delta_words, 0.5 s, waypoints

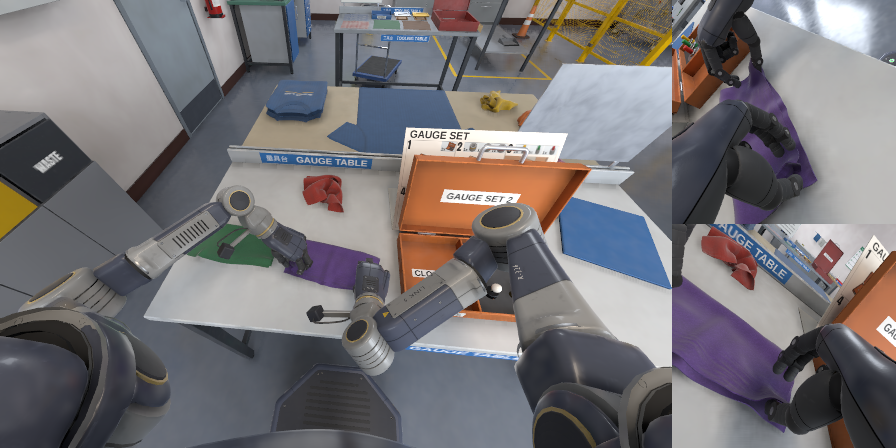R 71 577 262, 7 93 37, 17 -37 91, 28, tips 15 25 125, 24 68 125, 6 68 125, -10 40 66, -21 39 60. L -117 581 304, 0 100 0, -95 0 31, 26, tips 15 -26 125, 24 -68 126, 7 -68 125, -10 -40 66, -21 -39 60. Base. Head 5 52. Camera 606, 0 79 61, 100 0 0

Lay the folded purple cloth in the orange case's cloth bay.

R left 3 up 35 near 17 tipnear 9 ccw 10 tipright 1 close 1t500501500i500501500m500500500r500500500l500500500 L left 1 up 20t500500500i500500500m500500500r500500500l500500500 B500500500
